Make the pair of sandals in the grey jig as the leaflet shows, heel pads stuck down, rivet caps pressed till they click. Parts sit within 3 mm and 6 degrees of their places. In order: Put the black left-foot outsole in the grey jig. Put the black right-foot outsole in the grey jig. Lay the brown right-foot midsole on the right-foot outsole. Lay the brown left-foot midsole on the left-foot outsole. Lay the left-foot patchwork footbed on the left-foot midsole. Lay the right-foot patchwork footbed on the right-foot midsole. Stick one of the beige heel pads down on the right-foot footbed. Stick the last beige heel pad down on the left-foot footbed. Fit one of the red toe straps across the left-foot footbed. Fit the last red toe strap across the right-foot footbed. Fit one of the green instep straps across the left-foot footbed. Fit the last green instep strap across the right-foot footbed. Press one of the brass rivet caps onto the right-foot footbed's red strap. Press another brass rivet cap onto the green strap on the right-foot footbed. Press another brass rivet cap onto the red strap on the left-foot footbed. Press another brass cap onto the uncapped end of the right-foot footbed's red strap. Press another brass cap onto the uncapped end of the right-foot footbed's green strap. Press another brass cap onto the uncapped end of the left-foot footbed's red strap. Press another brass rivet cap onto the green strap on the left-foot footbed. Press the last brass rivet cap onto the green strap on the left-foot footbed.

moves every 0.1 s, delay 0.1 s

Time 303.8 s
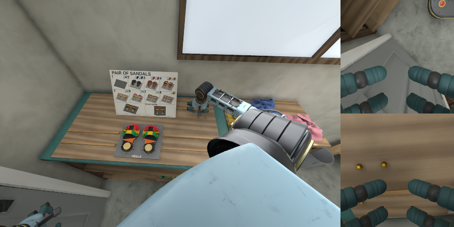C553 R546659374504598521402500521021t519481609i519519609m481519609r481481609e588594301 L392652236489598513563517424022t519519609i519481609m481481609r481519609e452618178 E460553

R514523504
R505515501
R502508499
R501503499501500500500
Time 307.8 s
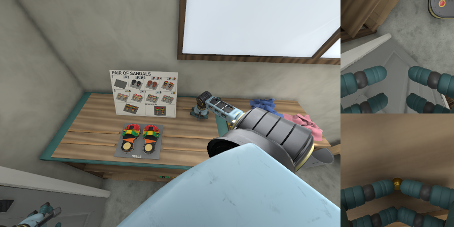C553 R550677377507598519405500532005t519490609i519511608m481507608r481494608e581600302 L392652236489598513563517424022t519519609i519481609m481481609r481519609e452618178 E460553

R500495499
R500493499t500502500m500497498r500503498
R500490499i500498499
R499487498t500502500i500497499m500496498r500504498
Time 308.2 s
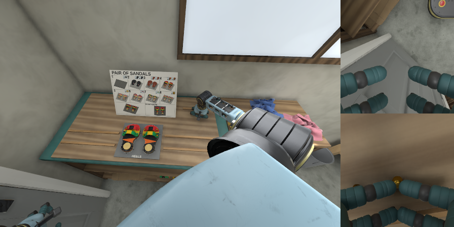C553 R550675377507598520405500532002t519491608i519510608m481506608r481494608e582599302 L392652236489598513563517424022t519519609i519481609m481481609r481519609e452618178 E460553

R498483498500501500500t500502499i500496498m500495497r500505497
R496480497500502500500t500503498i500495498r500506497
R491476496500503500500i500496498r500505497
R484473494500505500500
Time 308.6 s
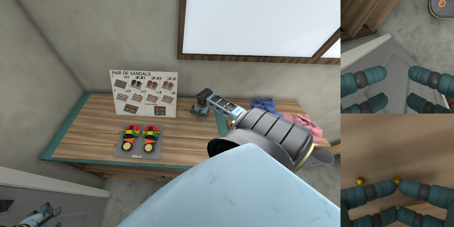C553 R548669377507598520406500533002t519492608i519509609m481506608r481495609e583597302 L392652236489598513563517424022t519519609i519481609m481481609r481519609e452618178 E460553

R473471491500509500500i500495497m500495497r500506496
R462472487500513500500t500504497i500493495m500494495r500507495
R450476483500517500500i500492495m500492495
R441481480500519500500t500505497i500491494m500491494r500508494
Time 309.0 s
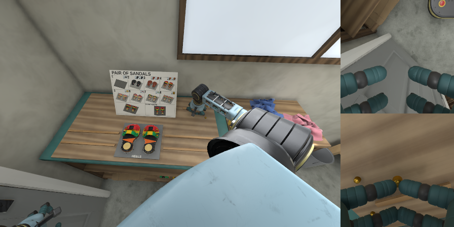C553 R538661373510598519410500545001t519492608i519509609m481506608r481495608e580599303 L392652236489598513563517424022t519519609i519481609m481481609r481519609e452618178 E460553

R435487478500521500500t500506496i500491493m500491493r500509493
R432491478500522500500i500490492m500490493r500510492
R431494477500522501500
R431496477500522501500
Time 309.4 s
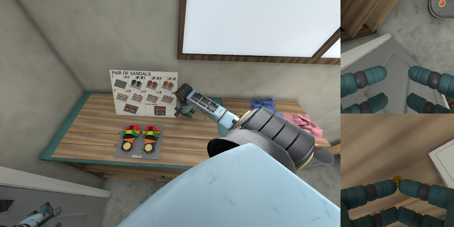C553 R520658367513598516422500562001t519492608i519509609m481505608r481495608e571604306 L392652236489598513563517424022t519519609i519481609m481481609r481519609e452618178 E460553

R431497477500522501500
R431498477500522500500
R430498476500522500500
R430499476500522500500
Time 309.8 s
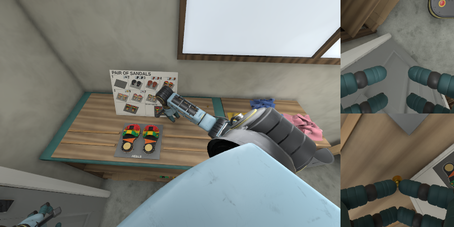C553 R496658359517598512442500581001t519492608i519509609m481505608r481495608e547611307 L392652236489598513563517424022t519519609i519481609m481481609r481519609e452618178 E460553

R431499477500522501500
R431500477500522501500
R432501477500522501500
R433503477500522501500
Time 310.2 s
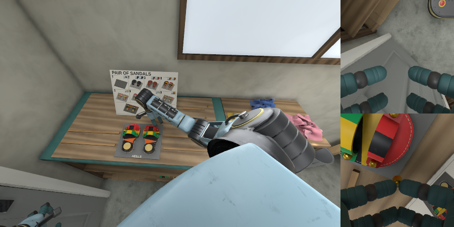C553 R474658353519598507464501593001t519492608i519509609m481505608r481495608e527610306 L392652236489598513563517424022t519519609i519481609m481481609r481519609e452618178 E460553

R438506478500520500500
R447509481501517500500
R463513486501512501500
R479514491
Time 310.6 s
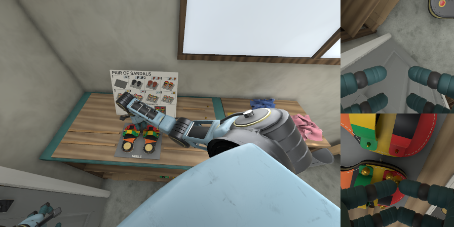C553 R456661347521598503483501599001t519492608i519509609m481505608r481495608e510604304 L393652236489598513563517424022t519519609i519481609m481481609r481519609e453618178 E460553

R492511496
R498507498500501501500
Rt500505497i500491493m500492494r500509494
Rt500503498i500494495m500495496r500506496
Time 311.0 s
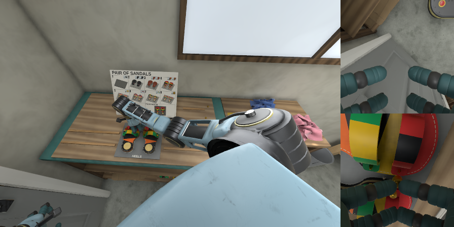C553 R454664345521598503486500599001t519492608i519509609m481505608r481495608e507602303 L392652236489598513563517424022t519519609i519481609m481481609r481519609e453618178 E460553

R501500500t500502499i500495496m500496497r500505497
hold
hold
Rt500503498
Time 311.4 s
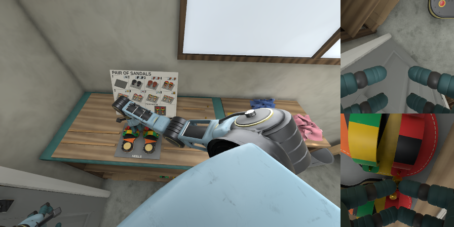C553 R454664346520598503486500599001t519491609i519509609m481506608r481495609e507602303 L392652236489598513563517424022t519519609i519481609m481481609r481519609e453618178 E460553

R502499500
R503499500
hold
R502500500
hold
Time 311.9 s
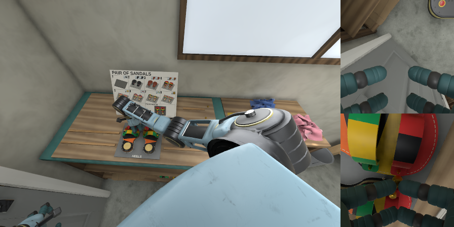C553 R454664346520598503486500599001t519491609i519509609m481506608r481495609e508603304 L392652236489598513563517424022t519519609i519481609m481481609r481519609e453618178 E460553

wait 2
R501503500
R502507501
R502509501
R502509500
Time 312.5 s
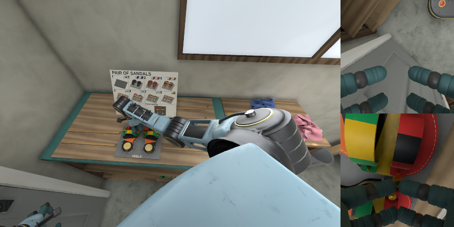C553 R454665346520598503486500599001t519491609i519509609m481506608r481495609e507602304 L392652236489598513563517424022t519519609i519481609m481481609r481519609e453618178 E460553

R501508500
R501507499
hold
hold
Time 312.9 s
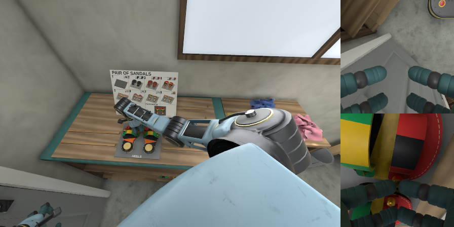C553 R454668346520598502486500599001t519491609i519509609m481506608r481495609e507602304 L392652236489598513563517424022t519519609i519481609m481481609r481519609e453618178 E460553

hold
hold
R501501500t500504497i500495496m500494496r500506495
R501504500t500506496i500491494m500491494r500509493
R501506500t500507495i500490493m500490493r500510492
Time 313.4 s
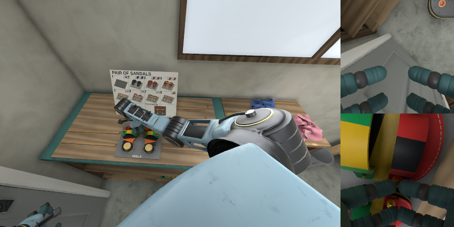C553 R454669346520598503486500599001t519492609i519509609m481506608r481495609e507602304 L392652236489598513563517424022t519519609i519481609m481481609r481519609e453618178 E460553

R501508499t500508494i500489491m500489491r500511490
R501510499t500509493i500487489m500487489r500513488
R501511500t500510491i500485487m500486487r500515486
Rt500511491i500483486m500484485r500516484
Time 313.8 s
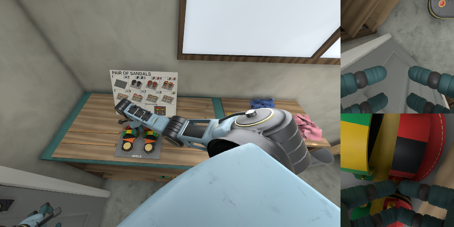C553 R453670347519598503486500599001t519492608i519509607m481505608r481495608e505601305 L392652236489598513563518424022t519519609i519481609m481481609r481519609e452618179 E460553

R501509500t500513490i500482484m500483483r500518482
R501505500t500514489i500480483m500481481r500519480
R501501500
R501498500i500480482
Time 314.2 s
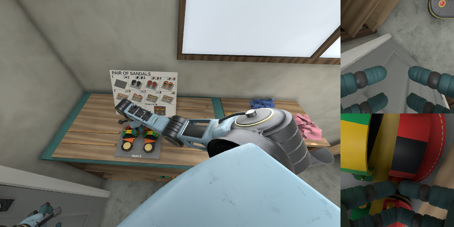C553 R453670347519598503486500599002t519491607i519509607m481505608r481496608e506602305 L392652236489598513563518424022t519519609i519481609m481481609r481519609e452618179 E460553

R501496500
R501495499500501499500
R501495499
hold
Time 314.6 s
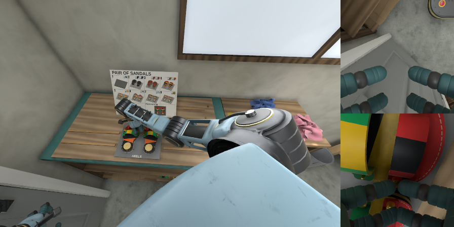C553 R454669346520598502486500599001t519491608i519509608m481505608r481496608e507602304 L392652236489598513563517424022t519519609i519481609m481481609r481519609e452618178 E460553

Rt500513489i500483484m500484485r500516484
Rt500510492i500487488m500488489r500513488
Rt500508494i500490492m500491493r500509492
hold
Rt500508495
Rt500506496i500492494m500493494r500508494
R501500500t500502498i500497498m500498498r500503498
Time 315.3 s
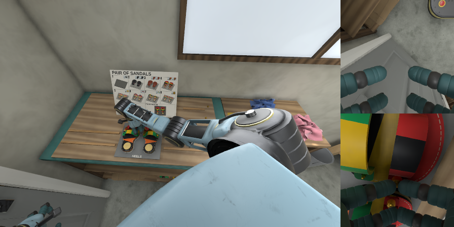C553 R454668346520598502487500599001t519491609i519509608m481505608r481495608e507602304 L393652236489598513563517424022t519519609i519481609m481481609r481519609e453618178 E460553

R501502500t500499500i500501500m500501500r500499500
Rt500496500i500503500m500503500r500497500
Rt500494500i500506500m500505500r500495500
R501496499t500491500i500509500m500511500r500488500
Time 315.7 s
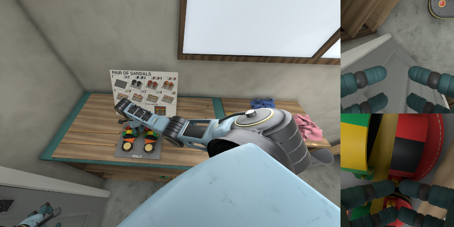C553 R454669346520598502487500599007t519488609i519511608m481509608r481492609e507602304 L392652236489598513563517424022t519519609i519481609m481481609r481519609e453618178 E460553

R502490499
R502481499
R502473500m500504500
R501464500
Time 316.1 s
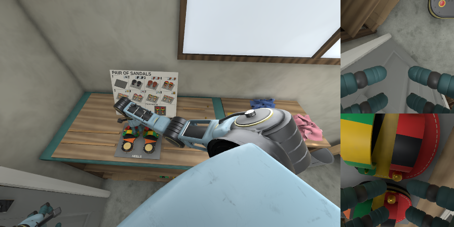C553 R454664346520598503487500599021t519481609i519518609m481518609r481482609e508603303 L392652236489598513563517424022t519519609i519481609m481481609r481519609e453618178 E460553

R502460500
R502465500
R502474499
R501485499
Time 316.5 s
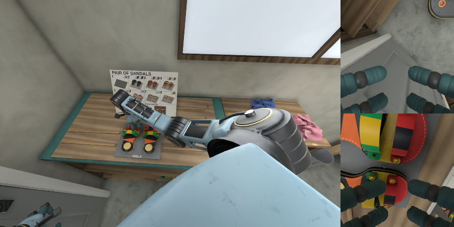C553 R454653346520598503486500599021t519481609i519518609m481519609r481481609e509603304 L392652236489598513563517424022t519519609i519481609m481481609r481519609e453618178 E460553

hold
hold
hold
hold
R501499500e501498505
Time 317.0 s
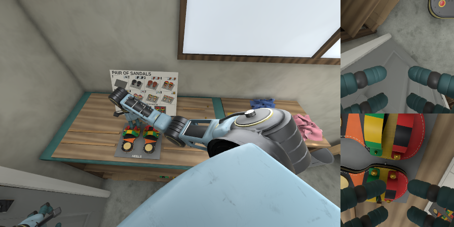C553 R454651346520598502487500599021t519481609i519518609m481519609r481481609e508603304 L392652236489598513563517424022t519519609i519481609m481481609r481519609e453618178 E460553

Re506496512
R501499500e509493518
Re511491522
Re510491520
